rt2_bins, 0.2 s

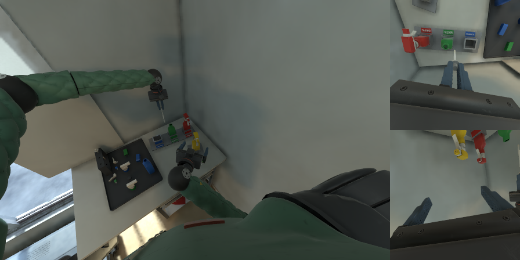R 491 -131 349, 77 -52 -36, 56 83 0, 110. L 857 -4 347, 0 0 -100, 0 100 0, 11. Base. Camera 138 -22 901, 63 -19 -75, -29 -96 0

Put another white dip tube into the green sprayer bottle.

0 128 127 128 128 128 128 0 133 107 117 128 128 128 235 128 128 128
